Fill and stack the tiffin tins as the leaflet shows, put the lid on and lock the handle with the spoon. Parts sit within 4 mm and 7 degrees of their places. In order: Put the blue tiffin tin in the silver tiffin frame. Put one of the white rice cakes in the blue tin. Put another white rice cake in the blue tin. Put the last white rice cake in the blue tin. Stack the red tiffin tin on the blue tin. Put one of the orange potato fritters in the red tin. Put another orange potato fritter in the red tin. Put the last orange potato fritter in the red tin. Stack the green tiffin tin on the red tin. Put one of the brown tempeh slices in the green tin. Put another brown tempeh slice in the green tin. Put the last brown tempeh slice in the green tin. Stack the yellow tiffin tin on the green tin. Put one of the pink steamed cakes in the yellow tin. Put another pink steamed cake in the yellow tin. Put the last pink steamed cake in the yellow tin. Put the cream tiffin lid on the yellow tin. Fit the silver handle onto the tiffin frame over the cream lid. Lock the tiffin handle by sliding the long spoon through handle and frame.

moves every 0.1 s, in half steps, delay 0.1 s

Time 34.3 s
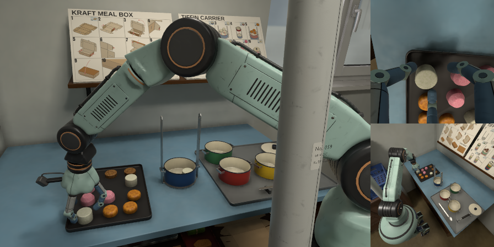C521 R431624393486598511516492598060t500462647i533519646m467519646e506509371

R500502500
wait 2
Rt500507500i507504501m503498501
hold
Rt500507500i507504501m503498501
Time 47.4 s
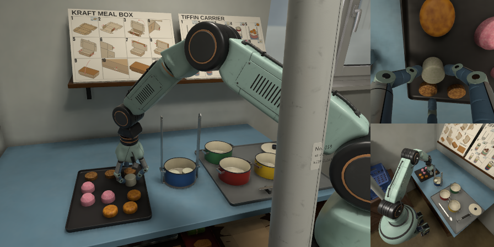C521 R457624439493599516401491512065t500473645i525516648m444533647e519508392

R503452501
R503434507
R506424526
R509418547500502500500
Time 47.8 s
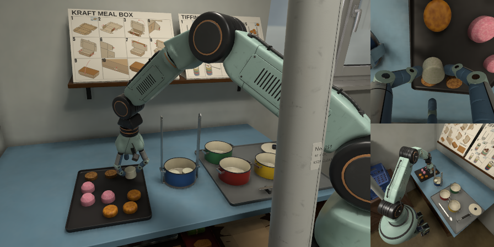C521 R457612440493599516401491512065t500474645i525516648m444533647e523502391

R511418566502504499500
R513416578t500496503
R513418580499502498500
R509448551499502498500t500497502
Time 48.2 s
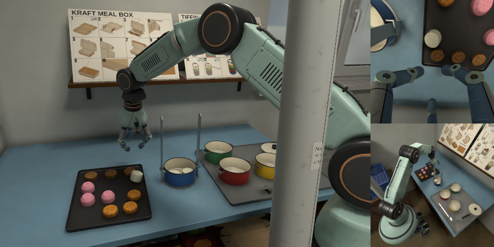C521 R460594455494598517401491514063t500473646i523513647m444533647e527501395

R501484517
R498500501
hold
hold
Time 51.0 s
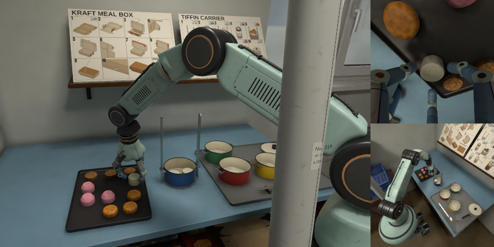C521 R461624441506598517433491574060t500462647i532519647m467519647e517512393

hold
Rt500507500i496497500m493504501
hold
Rt500507500m493504501
Rt500505500i496498500m493504500
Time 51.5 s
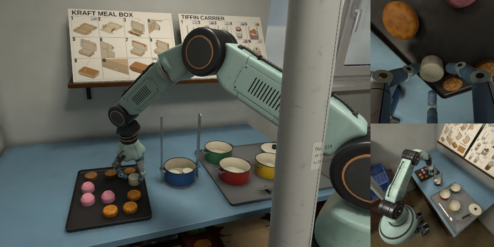C521 R461624441505598517433491574057t500468647i529517647m461523648e517512393

Ri496498500m493504500
Ri496498500m493504500
Rt500502500i496497500m493504500
Rt500503499m492504499
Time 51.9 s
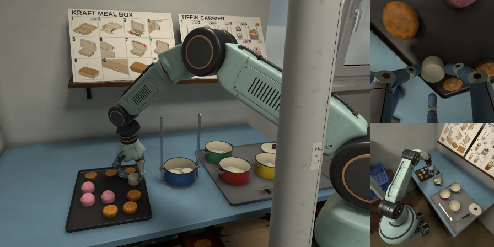C521 R461624441505598517433491574060t500471647i526516647m454527648e517512393

Rt500504499i496496500m492504499
Rt500505498i496495499m493504499
Ri495494498m494503499
Ri495493498
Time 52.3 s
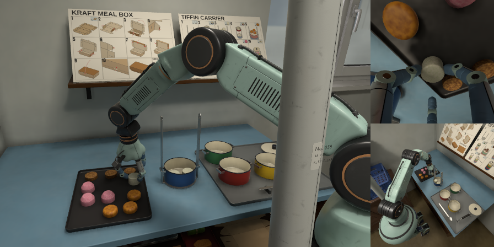C521 R461623441505598517433491574065t500472646i526515648m445531647e517512393

R502498499
R502490499
R499476498
R498454501498498501500
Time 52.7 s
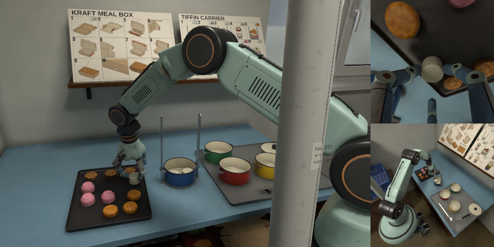C521 R461621441505598517433491574065t500472646i525514648m444532647e518510392

R499436507498496501500
R503426525499492498500
R506420546499486498500
R508418565500482500500
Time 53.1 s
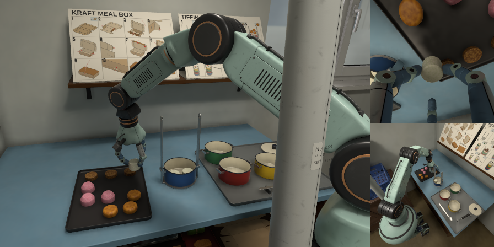C521 R461606446505599516429492569065t500472646i525513648m443532647e522504392

R510418577500478500500
R511418579499478498500
R513418578499478498500
R521420568500476500500
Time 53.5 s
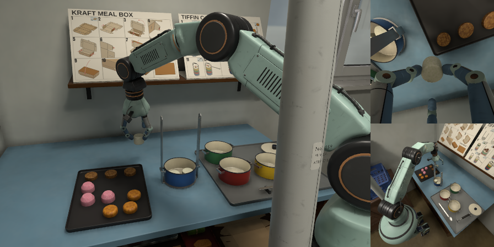C521 R463587463502599516418492557064t500472646i524513648m443532647e526505397

R534422548500476500500
R553428515500476500500
R574432487500476500500
R584436467500478500500
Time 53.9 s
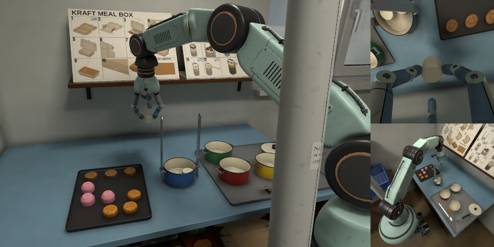C521 R474572467499599516409492541064t500472646i524513647m443532647e535494397

R590434462499476498500
R588438461499476498500
R579446465499480498500
R560460472499486498500
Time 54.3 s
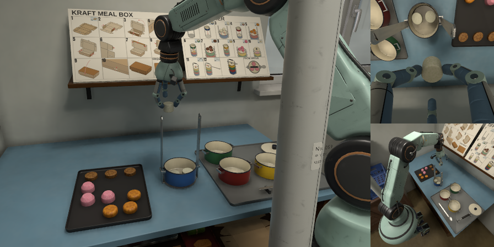C521 R493559460496599517403492524064t500472646i524513647m443532647e551476386

R538474482499490498500
R518488491
hold
R500500500
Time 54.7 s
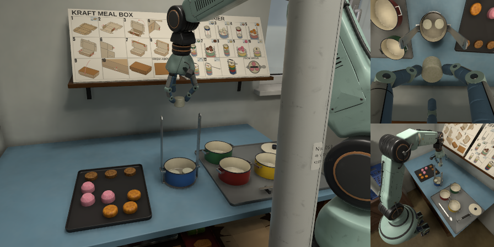C521 R498555457496599516402493520064t500472646i524513647m443532647e555473383

hold
R500504500
R500524500
R500548500
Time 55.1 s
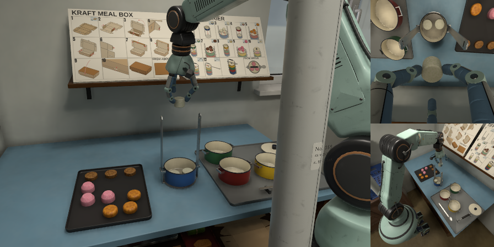C521 R498557457496599516402493520064t500472646i524513647m443532647e555473383

R500570500
R499584498501500502500
R501588497
R501588497
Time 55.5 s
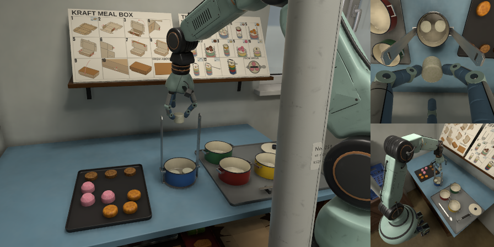C521 R498574457496599516402492520064t500472646i524513647m443532647e552476387

R499592498
R499590498499500503500
R501590497
R502590499
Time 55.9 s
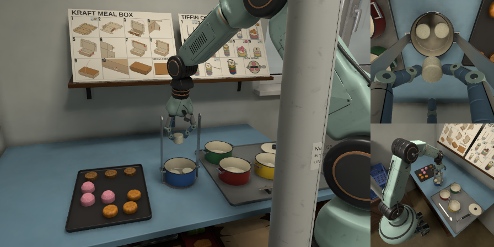C521 R498594457495599516402492520064t500472646i524513647m443532647e547483393

R499590498
R499582498501500502500
R500570500
R501558502
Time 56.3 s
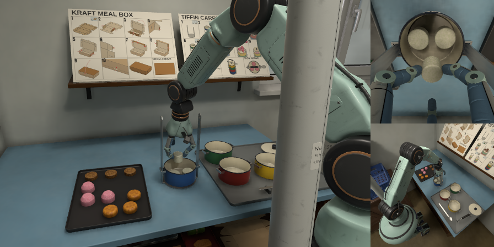C521 R498612457494599516403491520064t500472646i524513647m443532647e543491399

R501546502
R499536503
R498528501
R500518500
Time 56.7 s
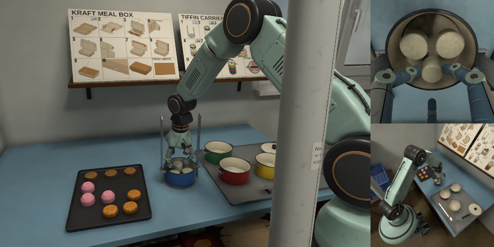C521 R498621457494599516403491520064t500472646i524513647m443532647e540496402

R500508500
hold
hold
Rt500494500i504502500
Rt500495499
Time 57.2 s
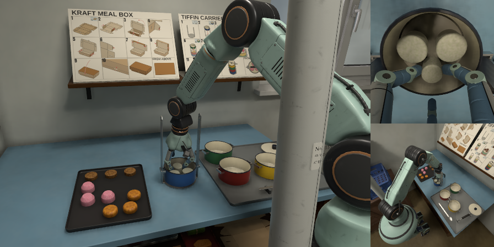C521 R498622457494599516403491520065t500472646i524513647m443532647e540496402

Rt500495499
Rt500496500i503502500
Rt500498501i501501500
hold
Ri499501499
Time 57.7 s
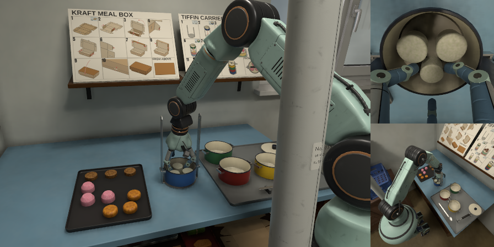C521 R498622457494599516403491520072t500466646i527516647m443532647e540496402

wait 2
R500478500
R500452500
R502418499
R502392499
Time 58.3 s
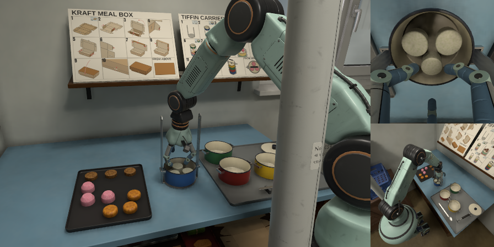C521 R498612457494598516403491520072t500466646i527516646m443532647e543491399

R500376500
R500372500
R500376500
R498376501
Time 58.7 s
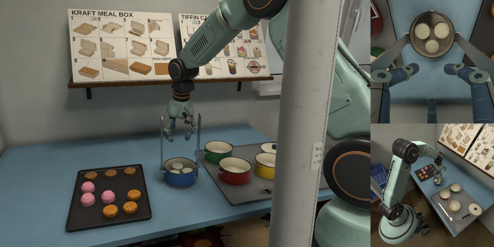C521 R498584457494598517403490520072t500466646i527516646m443532647e550479390

R500378500
R500382500
R500406500
R500440500
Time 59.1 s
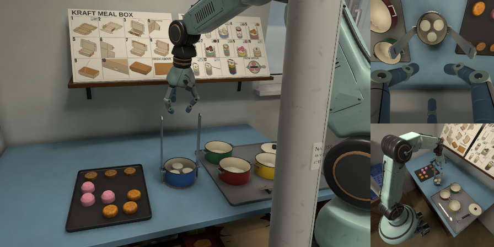C521 R498560457494598516403490520072t500466646i527516646m443532647e555473383

R500472500
hold
hold
hold
R517500499t500481500i519511500m510495500
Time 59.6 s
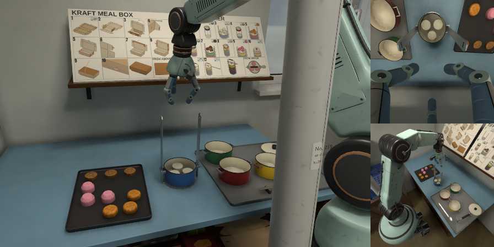C521 R498556457494599516403491520072t500466646i527516646m443532647e556472382

R540500496497498499500t500469500i530517500m500501500
R570500494496494497500t500463500i536520500m490506500
R595500491494492496500i525514499
R607504487494492496500t500487500
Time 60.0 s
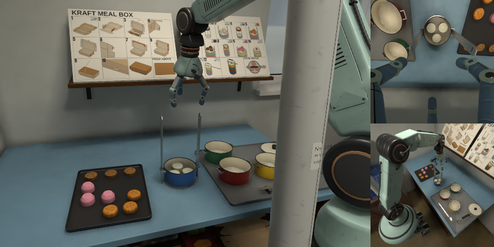C521 R509557456495599514402492518119t500433647i558533648m441534647e562469379

R610514485494492496500t500495499
R596538488494492496500t500498500
R578562492493490494500
R564588494493490494500
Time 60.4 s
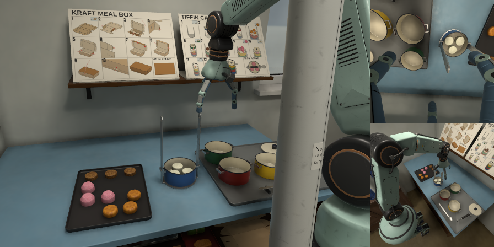C521 R531562453496599510401495511135t500424647i565537647m435537647e569466377

R553600495494492496500
R548606495494492496500
R546606494494492496500
R548606493494492496500
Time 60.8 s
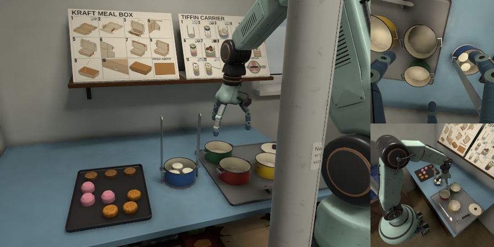C521 R543584453498600504400498505135t500424647i565537647m435537647e568471386

R544598495495492498500
R531572496496494497500
R521548497497496499500
R510522498
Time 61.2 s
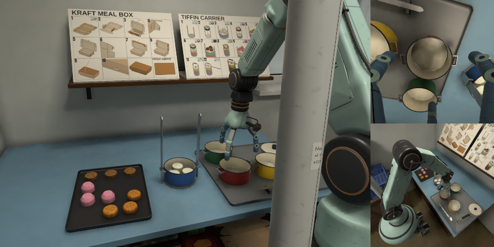C521 R551603452500600500400500499135t500424647i565537647m435537647e568477396

hold
hold
hold
R501512502501502497500
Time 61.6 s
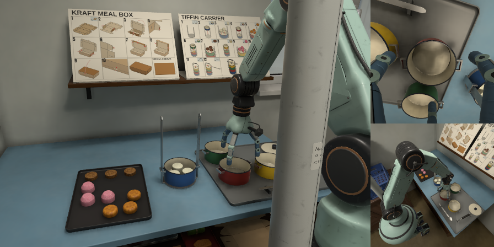C521 R552605451499600500400499499135t500424647i565537647m435537647e568477396

R500524504501504497500
R500536504500504500500
R499542503500504500500
R500544500
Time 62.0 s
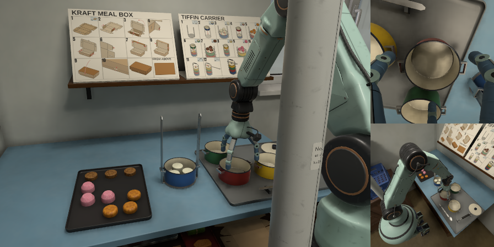C521 R552612452501600500400501502135t500424647i565537647m435537647e567481400

R500544500
R500538500
R500530500
R500516500
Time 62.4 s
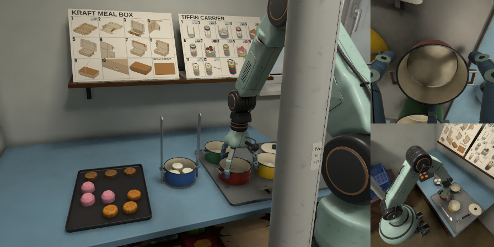C521 R552620452501600500400501502135t500424647i565537647m435537647e565486405

hold
hold
Rt500507500i495497500m505497500
Rt500513500i489494500m510494500
Rm510494500
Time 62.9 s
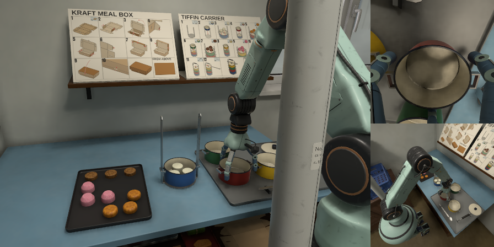C521 R552621452501600500400501502124t500430647i561535647m439535647e565486405

Rt500508500i491495500m509495500
Rt500499500i499499500m501500500
R500500500t500501501i490494501m509495501
Rt500508502i481489501m518490501
Rt500515502i475486500m524486500
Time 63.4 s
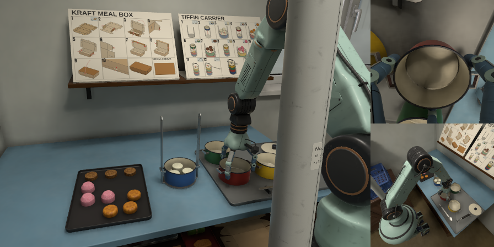C521 R552621452501600500400501502114t500434647i556531647m444531647e565486406

Ri477488500
Rm523488500
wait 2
R500484500
R500462500
R499432503
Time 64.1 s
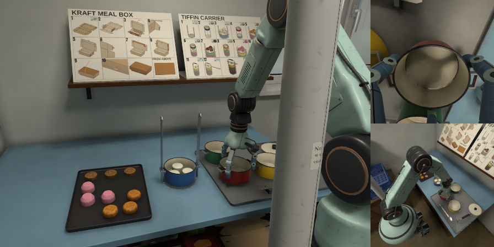C521 R552617452501600500400501502113t500434648i556531647m444531647e566484403

R495408504500502500500
R490394511500504500500
R487390519500504500500
R483388526498504501500
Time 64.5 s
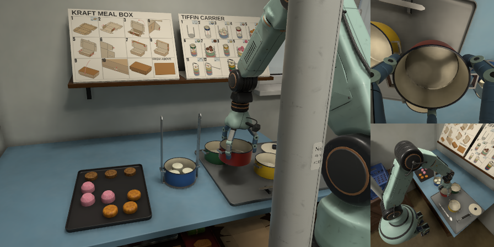C521 R550595455501600501400501505113t500434648i556531647m444531647e569475392

R482390528498506501500
R482392528500506500500
R481392529499506498500
R481390529499506498500
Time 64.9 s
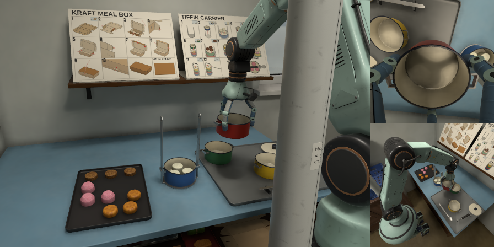C521 R546571461501600500400501509113t500434648i556531647m444531647e570471386

R477396526498506501500i477488500m523487500
R463412520498506501500
R443434511500506500500
R420464498500506500500
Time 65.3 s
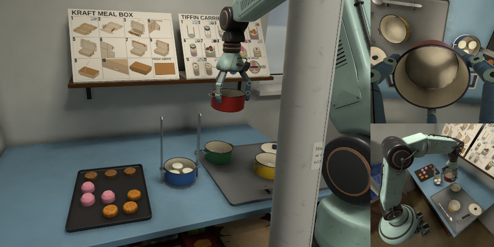C521 R538552464501600500401501514113t500434648i555531647m444531647e568471386

R400484490500506500500
R391496485500506500500
R389500484500506500500
R393500484499506503500
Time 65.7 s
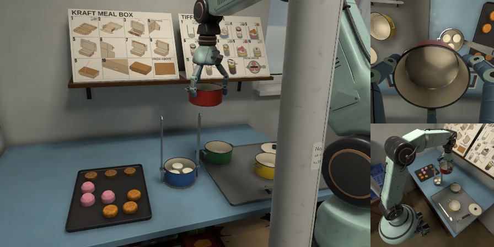C521 R515550461502600499402502518113t500434648i555531647m444531647e559475388

R402500484499506503500
R425500487
R450500493500502500500i478487500m523486500
R476498496
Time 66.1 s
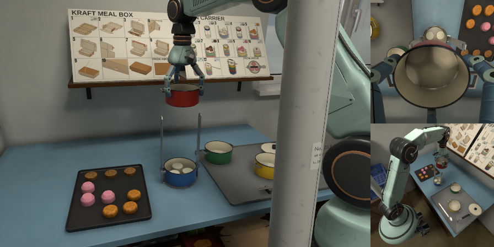C521 R499550458501600499402502521113t500434648i555531647m444531647e551479391

hold
R500500500501500502500
hold
hold
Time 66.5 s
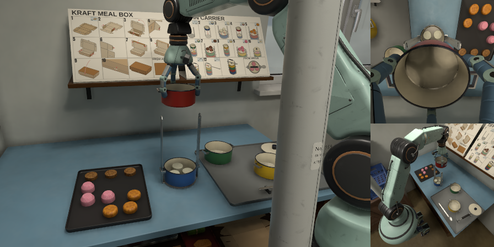C521 R497550458501600499402501522113t500434648i556531647m444531647e550479390

R505504487
R510510473
R513516461
R513522456499498498500
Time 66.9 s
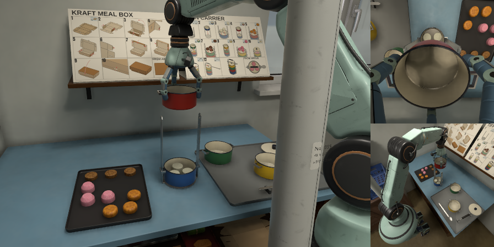C521 R499552453501600499402501522113t500434648i556531647m444531647e553476387

R509530467
R503538483
R500544496498500501500
R500544500
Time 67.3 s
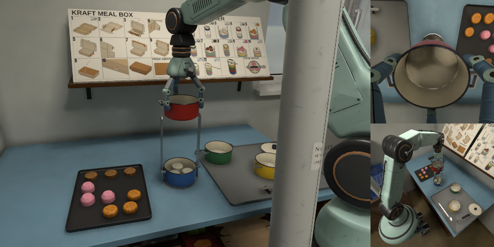C521 R500560448501600499402501521113t500434648i556531647m444531647e553475385

R500538500
R502528499
R500514500
R500504500
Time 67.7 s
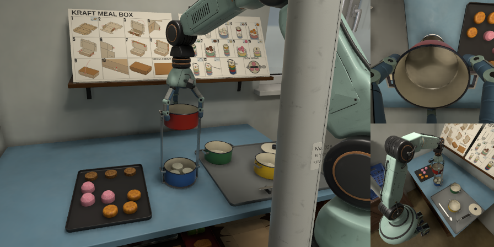C521 R500567448501600498402501521113t500434648i556531647m444531647e552476387

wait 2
R500502500
R500506500i479486500
R500510500
R500510500
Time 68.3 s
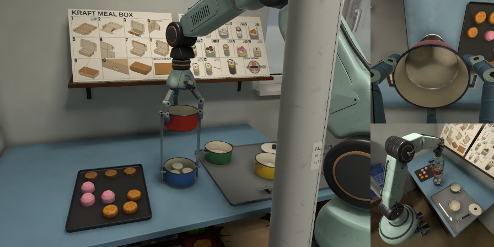C521 R500568448501600498402501521113t500434648i556530647m444531647e552476387

R500508500
hold
hold
hold
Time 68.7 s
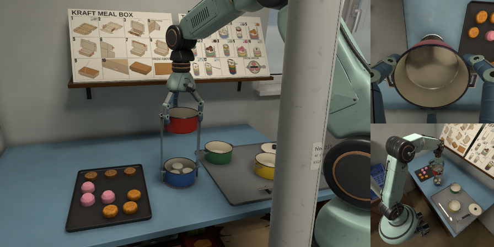C521 R500569448501600498402501521113t500434648i556530647m444531647e552476387

R500510500502500499500
R500524500t500514501i478487500m522486500
R499550498
R500574500
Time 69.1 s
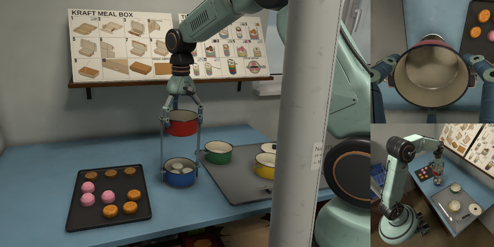C521 R500575448501600499402502521113t500433648i556530647m444530647e551478388

R500588500
R500592500
R500590500
R502580499
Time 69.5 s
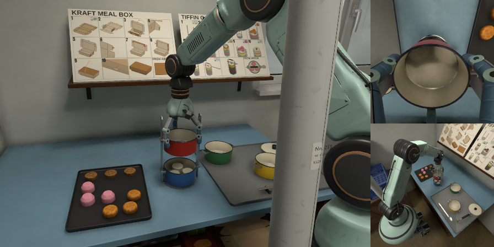C521 R500595448502600499402502521113t500433647i556530647m444530647e546484394

R502560499
R500540500
R499520498
hold
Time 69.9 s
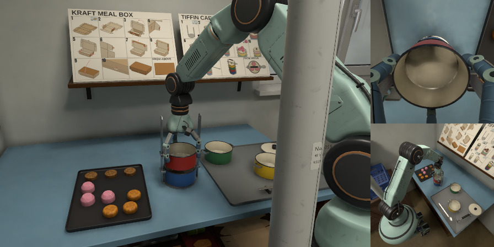C521 R500605448501600499402502521113t500433647i556530647m444530647e544489397

R500498500m521486500
hold
hold
R500504500
R500508500500502500500
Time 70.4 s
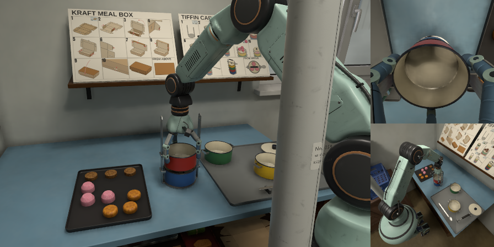C521 R500605449501600499402501521113t500433647i556530647m444530647e543489397

R500510500
R500510500
R500510500
R500508500
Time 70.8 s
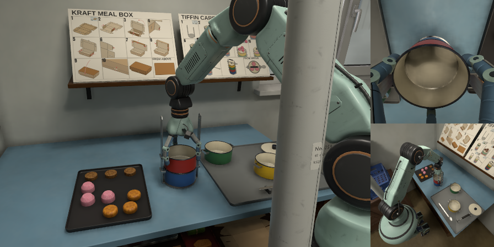C521 R500608448501600499402502522113t500433647i556530647m444530647e543490398

R500506500
R500498500
hold
hold
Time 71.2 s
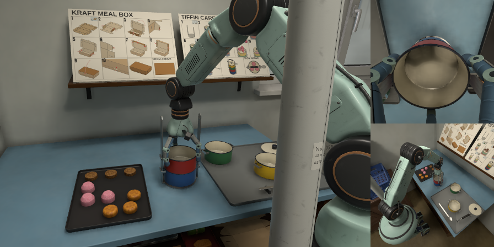C521 R500608448501600499402501522113t500433647i556530647m444530647e543490398

R500500500
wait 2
Rt500510501i486492501m514491501
Rt500502500i497498500m503498500
Rt500498500i501501500m499501500
Rt500496500i503502500m497502500
Rt500494500i506504500m495503500
Rt500493500i508506500m493506500
Rt500497500i506505500m495505500
